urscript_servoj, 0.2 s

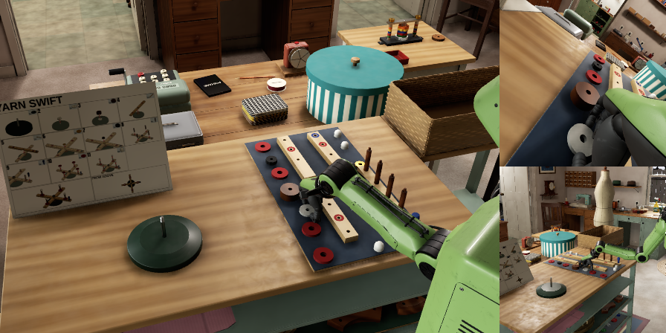R joints 21 18 83 -71 29, 593 -334 5, 1 0 -100, 86 -50 1, 25, tips 16 19 107, 16 74 108, 6 43 74, -10 40 66. Torso joints 768. Base. Camera -10 536 947, 55 -58 -60, -73 -69 1
servoj([0.3632, 0.3143, 1.4420, -1.2318, 0.5058])
rq_move(190)
set_thumb([0.016, 0.019, 0.107])
set_index([0.016, 0.074, 0.108])
set_middle([0.006, 0.043, 0.074])
set_ring([-0.010, 0.040, 0.066])
set_torso([0.768])
set_base([0.000, 0.000, 0.0000])

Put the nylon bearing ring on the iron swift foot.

servoj([0.3619, 0.3132, 1.4391, -1.2317, 0.5052])
rq_move(232)
set_thumb([0.017, 0.029, 0.105])
set_index([0.018, 0.064, 0.105])
set_middle([0.006, 0.043, 0.072])
set_ring([-0.010, 0.040, 0.063])
set_base([0.000, 0.000, 0.0001])
